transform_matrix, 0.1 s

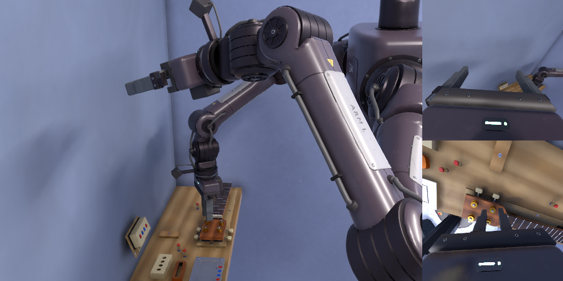R 491 -324 915, 0 0 -100, 42 -91 0, 26. L 473 194 1429, 80 -53 -29, -54 -84 5, 110. Base. Camera 260 1003 1592, 15 -94 -31, -99 -15 -3
right matrix: 0.907 0.421 -0.002 0.491 0.421 -0.907 0.001 -0.324 -0.001 -0.001 -1.000 0.915; gripper: 0.026
left matrix: 0.271 -0.538 0.798 0.473 -0.120 -0.842 -0.526 0.194 0.955 0.047 -0.293 1.429; gripper: 0.110
base: 0.000 0.000 0.000

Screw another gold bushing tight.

right matrix: 0.594 0.804 0.001 0.491 0.804 -0.594 -0.002 -0.323 -0.001 0.002 -1.000 0.909
left matrix: 0.270 -0.538 0.799 0.473 -0.120 -0.842 -0.526 0.194 0.955 0.046 -0.292 1.428
